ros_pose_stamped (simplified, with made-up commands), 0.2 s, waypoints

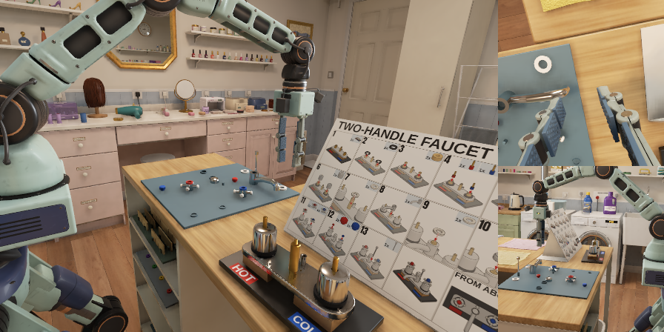R 633 -115 139, 0 -1 -100, 9 -100 1, 45. Base. Camera 90 -685 362, 55 77 -31, 82 -57 3
pose: {position: {x: 0.6329, y: -0.1154, z: 0.1388}, orientation: {x: 0.999, y: 0.044, z: -0.002, w: 0.003}}
gripper: {position: 0.0450}
base: {forward: 0.0000, left: 0.0000, turn_left: 0.000}

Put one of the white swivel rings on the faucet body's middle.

pose: {position: {x: 0.6573, y: -0.0784, z: 0.1084}, orientation: {x: 0.999, y: 0.045, z: 0.003, w: 0.003}}
base: {forward: 0.0000, left: 0.0003, turn_left: 0.000}
